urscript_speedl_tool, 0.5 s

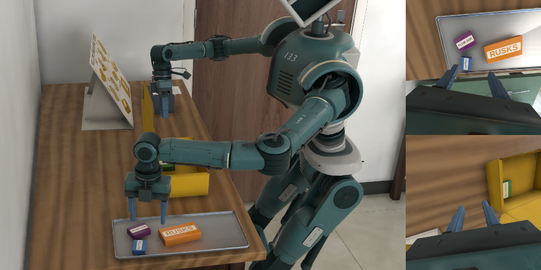R -97 854 1819, 7 95 -29, 21 -30 -93, 40. L -103 877 1230, 0 100 1, 99 0 -10, 68. Base. Camera 976, 2 46 89, 100 -4 0

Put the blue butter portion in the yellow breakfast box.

speedl(in_tool([0.000, 0.000, 0.000, 0.00, 0.00, 0.00]), a=5) # right
rq_move(162) # right
speedl(in_tool([-0.022, -0.026, 0.062, -0.01, -0.01, -0.17]), a=5) # left
rq_move(98) # left
set_base([0.000, 0.000, 0.000])
